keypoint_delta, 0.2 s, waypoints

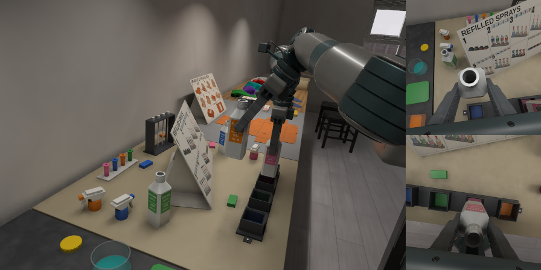R 293 384 922, 0 100 0, 36 0 93, 54. L 133 239 737, -47 87 18, 36 0 93, 54. Base. Camera 563, 3 36 93, 100 -9 0

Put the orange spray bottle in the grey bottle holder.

R500511497501499504498500496 L501500500498499496501499505 B500500500
